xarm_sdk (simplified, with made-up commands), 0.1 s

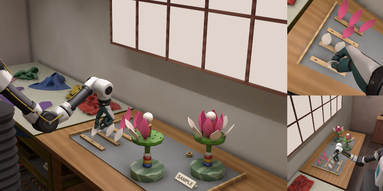R 493 -288 92, -47 27 -84, 85 -12 -51, 0, tips 15 40 125, 24 53 126, 7 54 125, -10 41 61, -21 40 55. Base. Camera -709 -1746 915, 68 65 -33, 69 -72 1
arm.set_servo_cartesian([492.6, -287.9, 91.7, -148.5, -10.0, 76.0])
arm.set_gripper_position(0)
arm.move_thumb(14.9, 40.4, 124.7)
arm.move_index(23.7, 53.2, 125.9)
arm.move_middle(6.6, 54.1, 125.0)
arm.move_ring(-9.5, 41.1, 60.5)
arm.move_little(-21.4, 40.3, 55.1)
base.move(0.0, 0.0, 0.0)

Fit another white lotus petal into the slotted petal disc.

arm.set_servo_cartesian([490.6, -300.7, 100.0, -148.5, -10.8, 73.8])
arm.move_thumb(15.1, 45.9, 123.3)
arm.move_index(22.9, 50.1, 124.8)
arm.move_middle(6.4, 51.7, 124.0)
arm.move_ring(-9.6, 41.2, 60.2)
arm.move_little(-21.2, 40.3, 55.1)
